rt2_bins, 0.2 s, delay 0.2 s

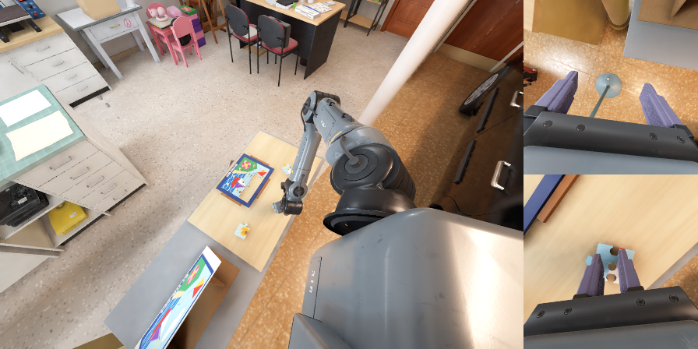R 177 -374 36, 22 -29 -93, -79 -61 0, 24. L 245 423 212, 23 12 -96, -25 -95 -18, 94. Base. Head -73 61. Camera 179 -62 902, 14 -46 -88, -96 -29 0

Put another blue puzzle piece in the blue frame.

0 128 128 128 128 128 128 254 128 128 128 128 128 128 0 128 128 128 128 128
